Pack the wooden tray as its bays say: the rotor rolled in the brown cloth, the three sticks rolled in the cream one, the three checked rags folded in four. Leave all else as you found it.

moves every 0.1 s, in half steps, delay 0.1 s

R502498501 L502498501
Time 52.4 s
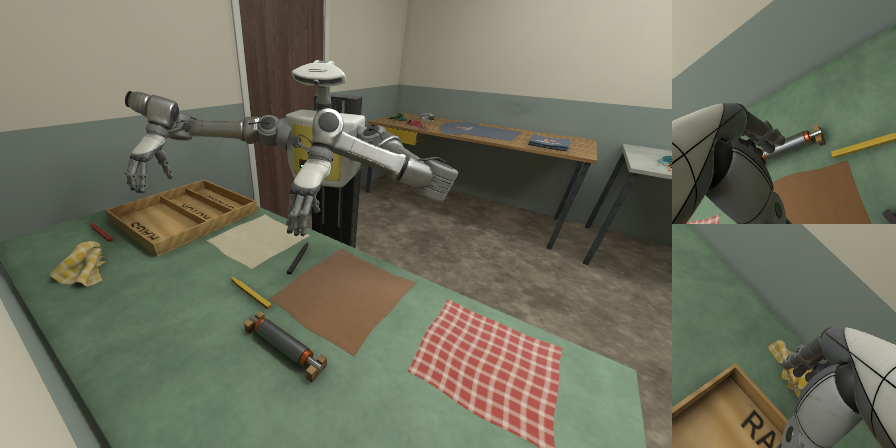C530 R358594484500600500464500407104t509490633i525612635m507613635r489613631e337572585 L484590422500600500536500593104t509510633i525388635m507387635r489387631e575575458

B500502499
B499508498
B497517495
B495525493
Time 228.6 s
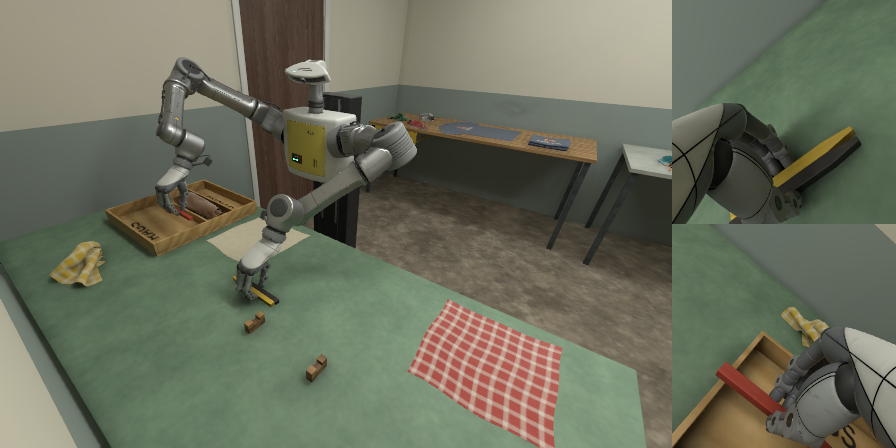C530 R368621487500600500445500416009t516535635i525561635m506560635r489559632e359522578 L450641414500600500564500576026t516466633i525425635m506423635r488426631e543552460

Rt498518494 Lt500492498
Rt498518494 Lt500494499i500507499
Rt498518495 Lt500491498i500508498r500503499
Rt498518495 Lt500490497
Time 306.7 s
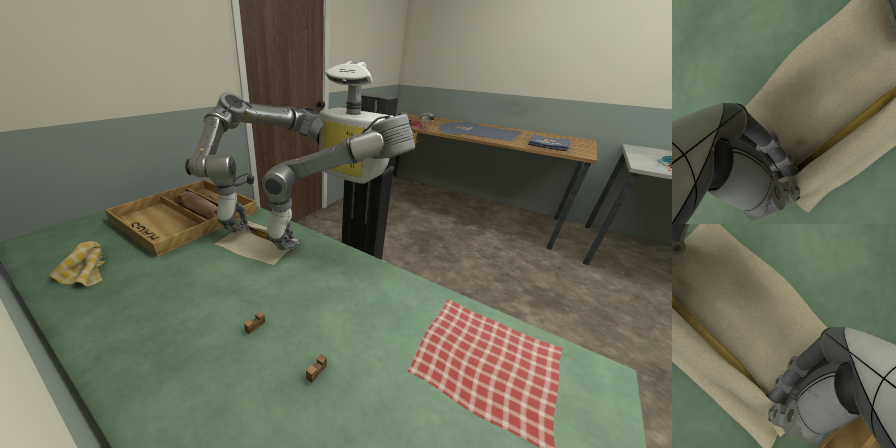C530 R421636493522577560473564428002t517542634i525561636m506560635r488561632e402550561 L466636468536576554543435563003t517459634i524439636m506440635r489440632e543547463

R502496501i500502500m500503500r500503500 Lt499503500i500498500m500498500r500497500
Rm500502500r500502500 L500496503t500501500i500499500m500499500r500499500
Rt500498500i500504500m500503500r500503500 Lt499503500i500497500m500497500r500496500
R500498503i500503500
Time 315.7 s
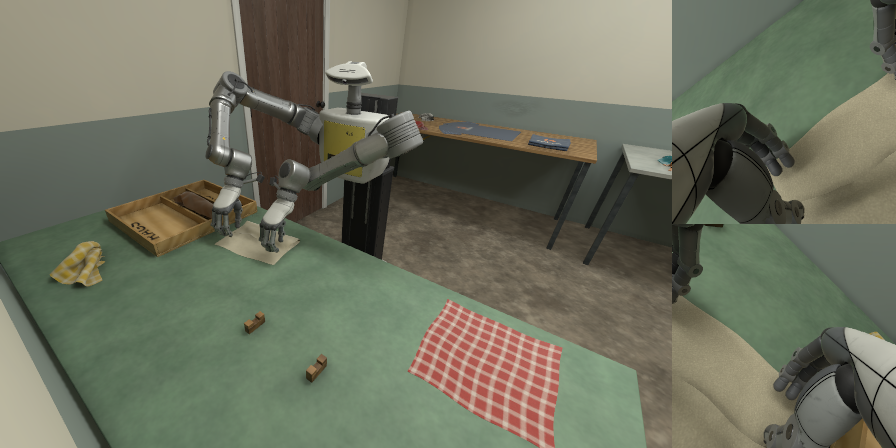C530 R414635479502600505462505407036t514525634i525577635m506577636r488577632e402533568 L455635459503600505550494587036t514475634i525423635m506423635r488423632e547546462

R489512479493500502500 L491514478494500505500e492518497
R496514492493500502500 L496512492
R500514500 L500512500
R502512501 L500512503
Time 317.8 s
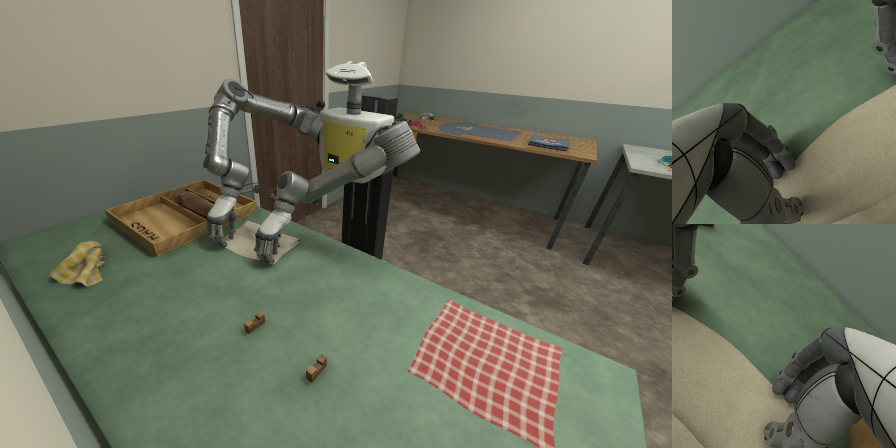C530 R411641473500600499462499407028t515528634i525572635m506572635r488572632e403538564 L452641453499600499550501587028t515472634i525428635m506428635r488429632e545552461

Rt501504500i500495500m500495500r500494500 Li500505500m500505500r500506500
Rt501505500i500495500m500495500r500494500 Lt501496500i500505500m500505500r500506500
Rt501505500i500495500m500495500r500494500 Lt501496500i500505500m500505500r500506500
Rt501505500i500494500m500495500r500494500 Lt501495500i500505500m500505500r500506500
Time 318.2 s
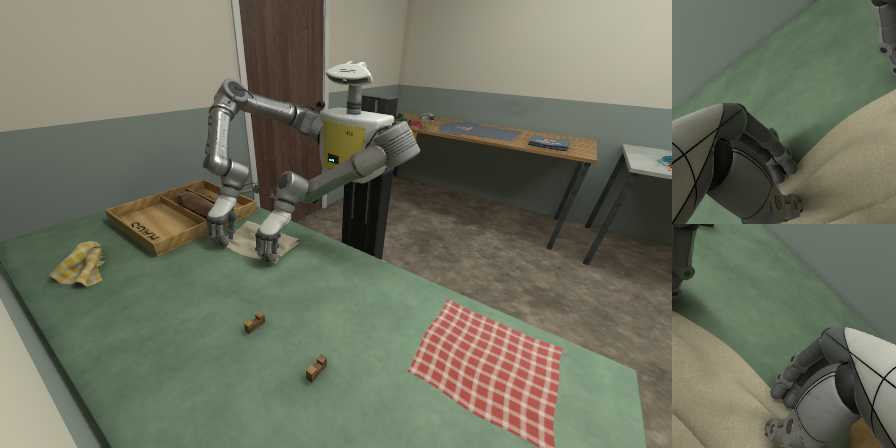C530 R411641473500600499462499407018t515531634i525566636m506566636r488564632e403538564 L452641453499600499550501587019t515469634i525434635m506434635r488437632e545552461

Rt501506500i500494500m500494500r500494500 Lt501495500i500505500m500505500r500506499
Rt501506500i500494500m500494500r500494499 Lt501495500i500505500m500505500r500506499
Rt501506500i500494500m500494500r500494499 Lt501495500i500506500m500505500r500506500
Rt501506500i500493500m500494500r500494500 Lt501495500i500506500m500505500r500505500
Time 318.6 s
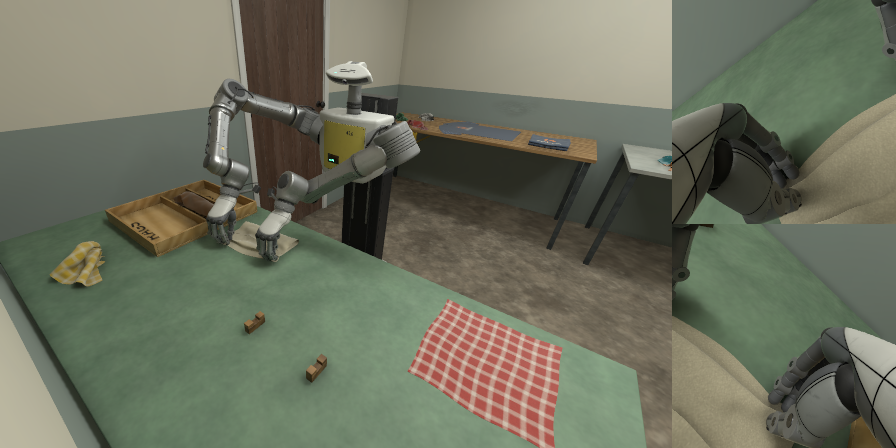C530 R411641473500600499462499407006t516537635i525559636m506558636r488556631e403538564 L452641453499600499550501587008t516464634i525440636m507440635r488445631e545552461

Rt501506500i500493499m500494500 Lt501494500i500506500m500505500
Rt501507499m500495499 Lt501494500i500506499m500505500
Rt501511497i498493498 Lt501493500m500505500
Rt503524491i496487495m499493496 Lt501488496i498506497m500504498
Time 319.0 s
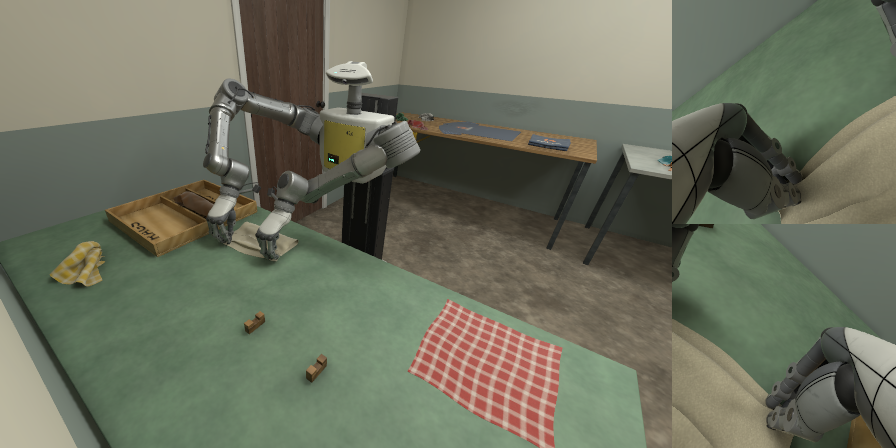C530 R411641473500600499462499407000t516539636i526554636m507554636r488551632e403538564 L452641453499600499550501587000t517461636i526446636m507445636r488449631e545552461

Rt504534485i494481491m499490494 Lt503475491i496513495m499508496
Rt504534484i495482491m499489494 Lt505465484i494518491m499512494
Rt504533485 Lt505464484i494519491
Rt503528486i495485492 Lt504465484
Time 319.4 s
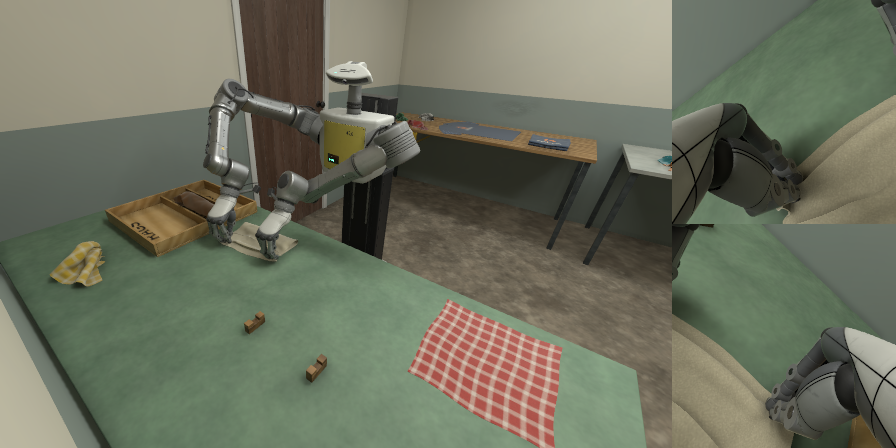C530 R411641473500600499462499407000t518547633i525551635m506553635r488551632e403538564 L452641453499600499550501587000t517458635i527447635m508448636r488449631e545552461

Rt503527486m500491495 L502504501t504467485
Rt503527487i495483492 Lt504466484
Rt503527487 Lt504468484
Rt503527487 Lt504469485
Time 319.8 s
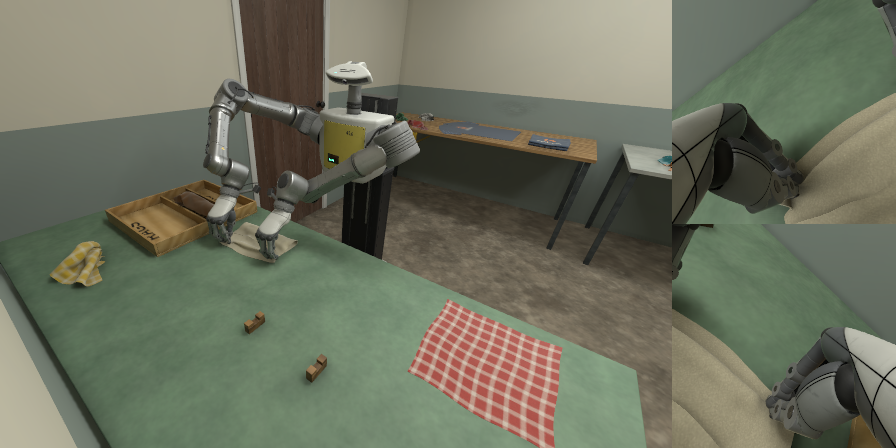C530 R411641473500600499462498407000t518547633i525553635m506552635r488551632e403538564 L452641453499600499550501587000t518455634i527447635m509447636r488449631e545552461

Rt503527487 Lt504469485
Rt503526487 Lt504469485
Rt503526487 Lt504469485
Rt503526487 L502502501t504469485
R500500503t503526487 L503500502t504469485
R500498503t503526487 L503498502t504469485
R502496504t503526487 L503496502t504469485
R502492504t503526487 L502494504t504469485
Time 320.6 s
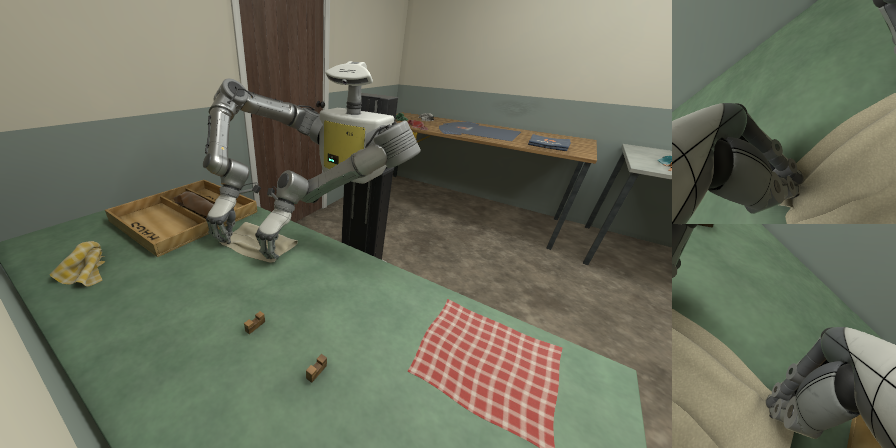C530 R411641473500600499462499407000t518548633i525554636m506552635r488551632e403538564 L452641453500600499550501587000t518455634i527447635m509447636r488449631e545551461

R502490504t503526487 L502492504t504469485
R502488504t503526487 L502490504t504469485
R504488505t503526487 L502488504t504470485
R504488505t503526487 L502488507t504470485
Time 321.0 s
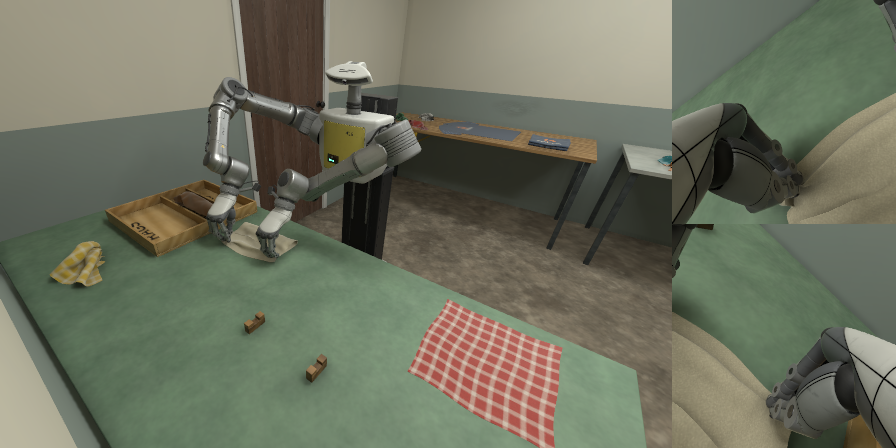C530 R411639474499600499462499407000t518548633i525554636m506552635r488551632e403537565 L453639453500600499550501587000t518454634i526448635m509446637r488449631e546551461

R504490505t503526487 L502488507t504470485
R504494505t503526487 Lt504470485
Rt503526487 Lt504470485
Rt503526487 Lt504470485
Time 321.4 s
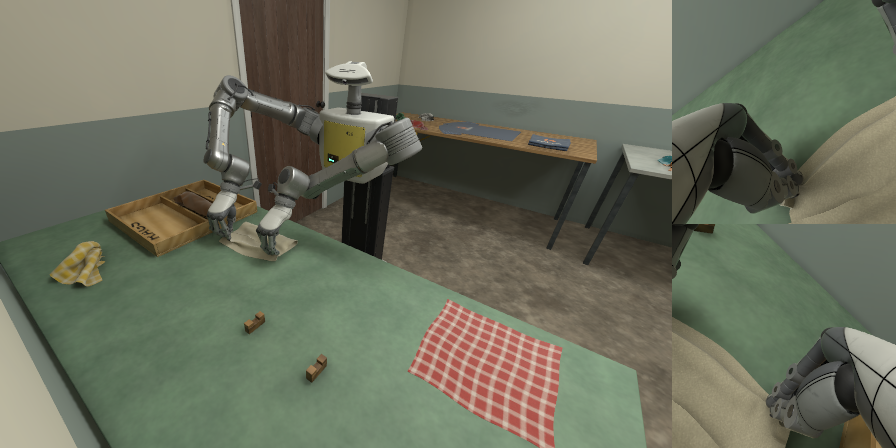C530 R412638474499600499462499407000t518548633i526554636m506546632r488551632e403535566 L453638454499600499550501587000t518454634i526448635m509446637r488449631e546549461

Rt503526487i494480491 Lt504470485
Rt503526487 Lt504470485
R502494507499500502500t503526487 L504494505t504470485
R503492510t503526487 L504490508497500500500t504470485
R504490511497500500500t503526487 L505488509496500502500t504470485
R505490509497500500500t503526487 L505490509t504470485
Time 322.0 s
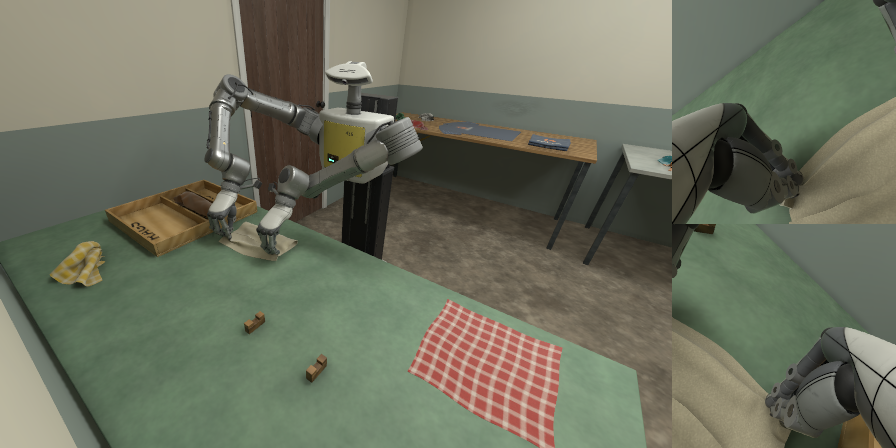C530 R412637475499600498462498407000t518549633i526554636m506546632r488551632e403534566 L453637454499600499550501587000t518454634i526448635m509446637r488449631e547549461

R505490509t503526487 L505492509499500502500t504470485e499494502
R505490509499500502500t503526487 L504492511499500502500t504470485
R504490511496500502500t503526487 L503490510497500500500t504470485
R504492511t503526487 L503490510497500500500t504470485
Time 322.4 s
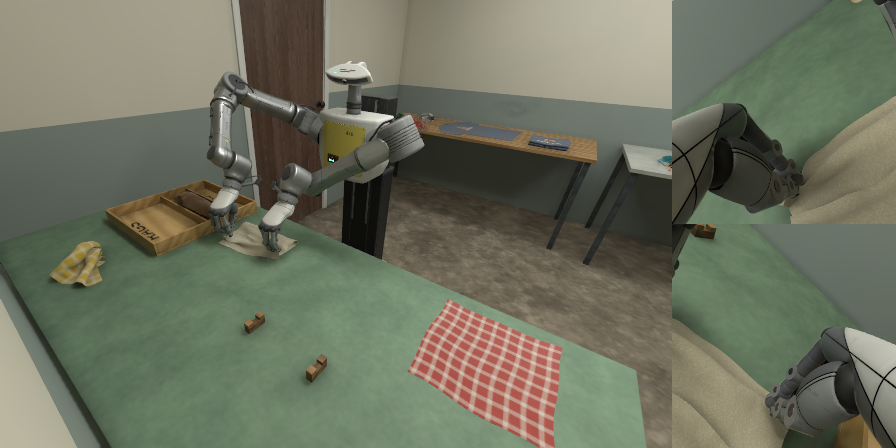C530 R413635476499600497462496407000t518549633i527554636m506546632r488551632e403532568 L454635456498600497550503587000t518454634i526448635m509446637r488449631e548547461

Rt499500500i498498499m501508503r500504500 Lt504470485
Lt504470485
R503498502t500504499i497495498m500506503 L502498501t504470485
Rt502520491i495485493m500499500 Lt504470485
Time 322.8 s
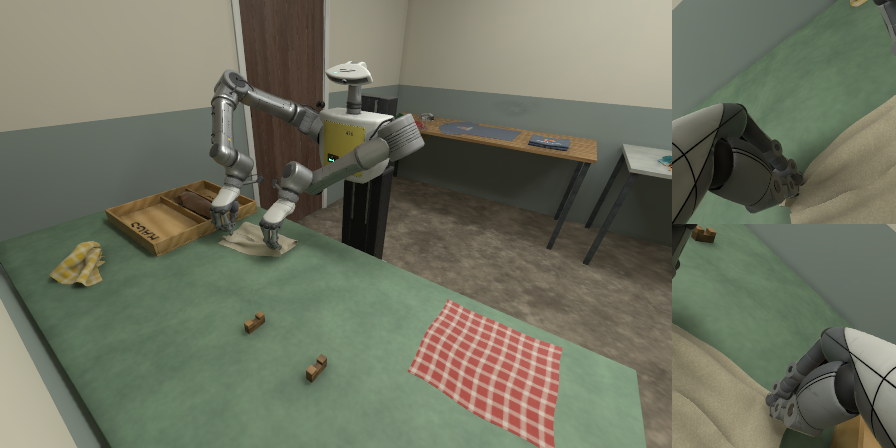C530 R413634477498600495463495407000t518549633i526556636m506549632r488554631e404531568 L454634457498600496550505587000t518454634i526448635m509446637r488449631e548547462

Rt502520491 Lt504470485
Rt501515493i497486494m500501500 Lt504470485
Rt501515493i498484494m500501500 Lt504470485
Rt501518492i498482493m500500499 Lt504470485
Rt502520490i496481492m500499499 Lt504470485
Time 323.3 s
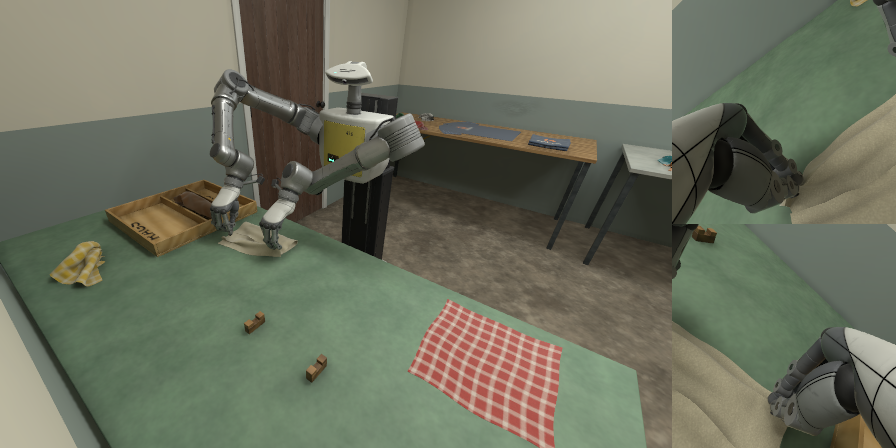C530 R413634477498600495463495407000t519551632i525558637m506549632r488555632e404530568 L454634457498600496550504587000t518454634i526448635m509446637r488449631e548547462

Rt502519491i495483493m500499500 Lt504470485
Rt502519491i497482492 Lt503471485
Rt502520490 Lt503472486
Rt501516492i497483493m499500500 Lt503472486
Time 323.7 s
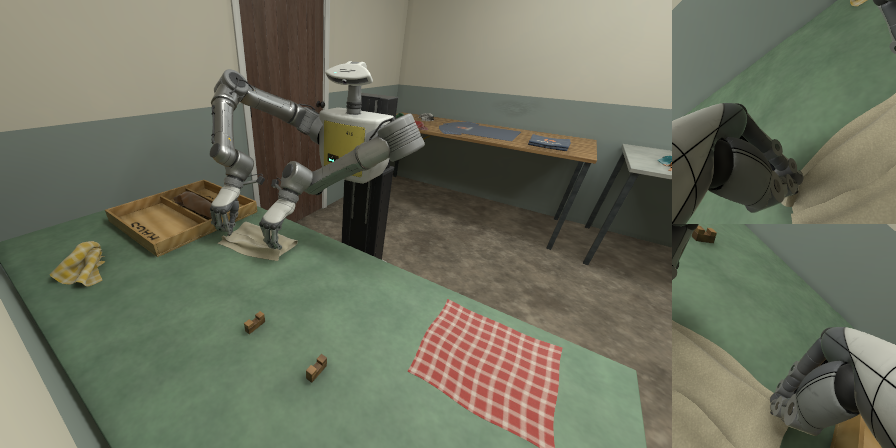C530 R413634477498600495463495407000t519551632i525559637m506548632r488555632e404531568 L454634457498600496550504587000t518452633i527447635m508449635r488449631e548547462

Rt501515493i493487495m500500499 Lt499503501i498499500m498496500r500496500
Rt502518491i493485493m500499499 Li498498500
Rt502521489i495480491m500498499 Lm499497500
Rt502521489i495480491 Lt502480491i496512494m500504497
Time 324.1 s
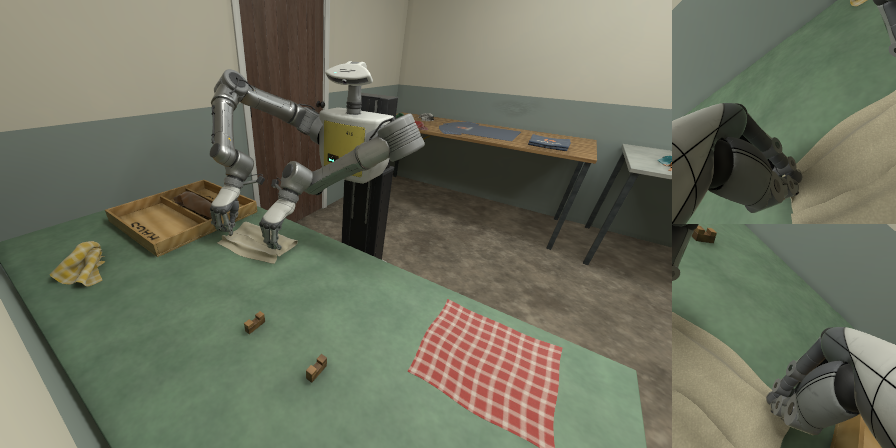C530 R413634477498600495463495407000t519552632i526558637m506549632r488555632e404531568 L454634457498600496550504587000t518453634i526444636m506447635r488446631e548547462

Rt502522488i497478490 Lt503474488i496516493m500507496
Rt502522488 Lt503471486i496518492m499508496
Rt502521489 Lt503473486
Rt502521488m500498499 Lt502477489i496517492m499506497
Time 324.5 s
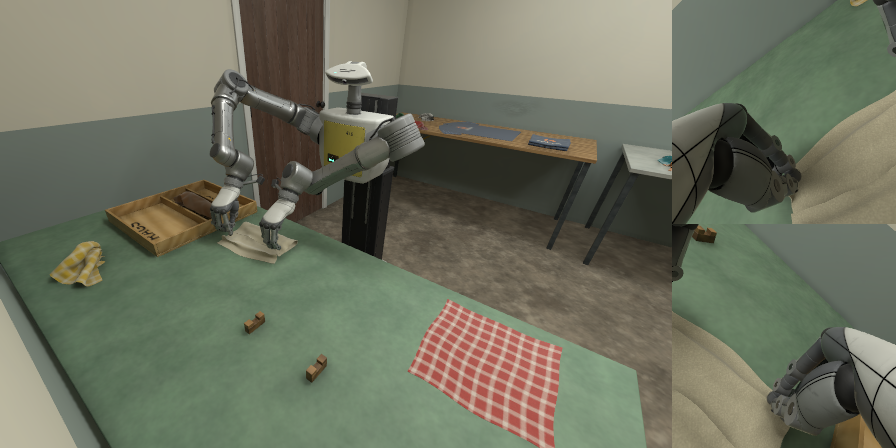C530 R413634477498600495463495407000t519553632i526559637m505548632r488555632e404531568 L454634457498600496550504587000t518451633i525443636m507447634r488445631e548547462

Rt502521488 Lt502479490i497518492
Rt502521488 Lt502479490
Rt502521489 Lt502478489
Rt502521489 Lt502477489i499520492
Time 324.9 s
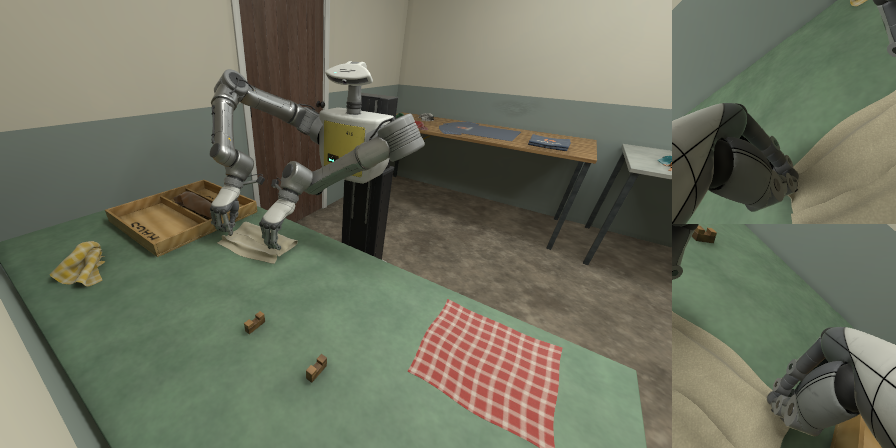C530 R413634477498600495463495407000t519553631i526558637m506548632r488555632e404531568 L454634457498600496550504587000t518450633i522442636m506449634r488445631e548547462

Rt502521489 Lt502476488
Rt502521489 Lt502479490i499519492
Rt502522489 Lt501483493i496515494m500502499
Rt502522489 Lt501484492i495513494
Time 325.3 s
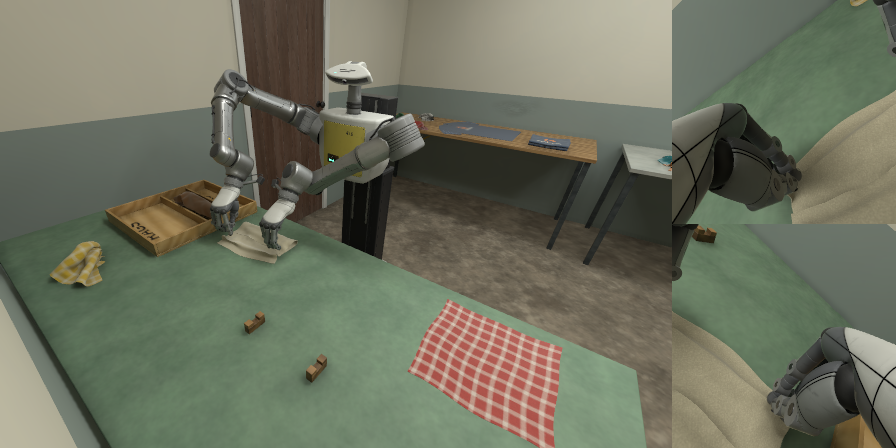C530 R413634477498600495463495407000t519553631i526558637m506548631r488555632e404531568 L454634457498600496550504587000t519450633i528444636m506449634r488445631e548547462

Rt502522488 Lt501485493i494512495
Rt502520490i495480491m500499500 Lt501485493
R500500500500502500500t500509495i497488495m500504501r500503500 Lt502480491i495516493m500504498
R498500499t499496501i497496498m501508503 Lt502480491
